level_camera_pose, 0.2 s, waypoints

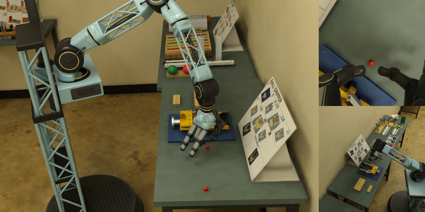R 142 1071 1422, 0 100 1, -78 1 -62, 27, tips 0 -26 158, 30 125 157, 0 24 160, -30 125 157. Camera 1113, -4 52 85, 100 7 0
R536768605500600501422501438027t500500500i500500500m500500500r500500500

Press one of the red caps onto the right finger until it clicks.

R535772606501600501422501438028
